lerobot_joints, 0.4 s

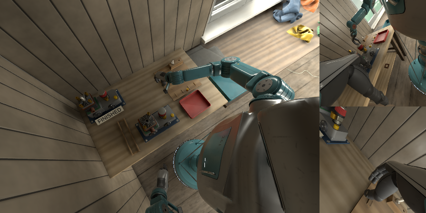R joints 32 47 -45 99 15 -69 67, 518 -332 109, 7 -3 -100, 92 -39 7, 28, tips 15 25 124, 23 68 125, 6 68 125. L joints -5 22 1 138 55 -99 -39, 280 183 173, 0 0 -100, -34 94 0, 64, tips 15 7 124, 15 -100 125, 7 -44 75. Torso joints 406. Base. Camera 303 118 993, 16 -31 -94, -92 -39 -3
{"right_j1.pos": 32.1, "right_j2.pos": 46.6, "right_j3.pos": -45.4, "right_j4.pos": 98.5, "right_j5.pos": 14.8, "right_j6.pos": -69.2, "right_j7.pos": 66.6, "right_grip.pos": 29, "right_thumb_x.pos": 14.8, "right_thumb_y.pos": 25.1, "right_thumb_z.pos": 124.2, "right_index_x.pos": 23.5, "right_index_y.pos": 68.2, "right_index_z.pos": 124.8, "right_middle_x.pos": 6.4, "right_middle_y.pos": 68.3, "right_middle_z.pos": 124.9, "left_j1.pos": -5.3, "left_j2.pos": 22.3, "left_j3.pos": 0.7, "left_j4.pos": 138.3, "left_j5.pos": 55.5, "left_j6.pos": -98.7, "left_j7.pos": -39.0, "left_grip.pos": 67, "left_thumb_x.pos": 15.4, "left_thumb_y.pos": 7.3, "left_thumb_z.pos": 124.2, "left_index_x.pos": 14.8, "left_index_y.pos": -100.3, "left_index_z.pos": 124.9, "left_middle_x.pos": 6.6, "left_middle_y.pos": -43.6, "left_middle_z.pos": 74.5, "t1.pos": 406.5, "forward.pos": 0.0, "left.pos": 0.0, "turn_left.pos": 0.0}

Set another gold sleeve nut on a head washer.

{"right_j1.pos": 31.1, "right_j2.pos": 45.3, "right_j3.pos": -44.6, "right_j4.pos": 88.6, "right_j5.pos": 10.8, "right_j6.pos": -66.3, "right_j7.pos": 73.4, "right_grip.pos": 30, "right_thumb_x.pos": 14.2, "right_thumb_y.pos": 24.4, "right_thumb_z.pos": 124.3, "right_index_x.pos": 23.5, "right_index_y.pos": 68.6, "right_index_z.pos": 124.8, "right_middle_x.pos": 6.5, "right_middle_y.pos": 68.3, "right_middle_z.pos": 125.0, "left_j1.pos": -5.4, "left_j2.pos": 22.3, "left_j3.pos": 0.7, "left_j4.pos": 138.3, "left_j5.pos": 55.5, "left_j6.pos": -98.7, "left_j7.pos": -39.1, "left_grip.pos": 67, "left_thumb_x.pos": 15.4, "left_thumb_y.pos": 7.1, "left_thumb_z.pos": 124.3, "left_index_x.pos": 14.8, "left_index_y.pos": -101.0, "left_index_z.pos": 124.7, "left_middle_x.pos": 6.6, "left_middle_y.pos": -43.6, "left_middle_z.pos": 74.7, "t1.pos": 406.8, "forward.pos": 0.1, "left.pos": 0.1, "turn_left.pos": 0.0}
